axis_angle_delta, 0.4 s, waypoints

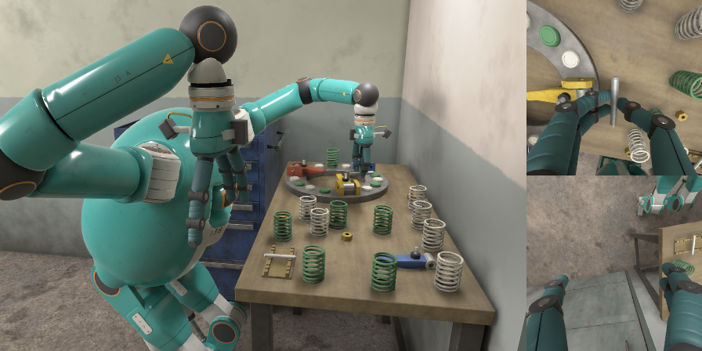R 328 -418 1069, 0 0 -100, 0 100 0, 126, tips 0 -75 146, 12 74 147, -12 74 147. L 487 290 924, 1 0 -100, 34 -94 0, 5, tips 0 11 145, 12 -11 146, -12 -11 146. Base. Camera 544 -878 1287, -29 90 -31, 95 30 -2

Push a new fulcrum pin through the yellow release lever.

right position: 0.0 0.0 0.0
left position: 2.8 8.3 -3.6; rotation: 0.28 -0.20 0.94 2.1; gripper: 0.0; thumb: 0.0 -1.5 -0.7; index: 0.0 1.1 -0.5; middle: 0.0 1.2 -0.5
base: 0.0 0.0 0.0
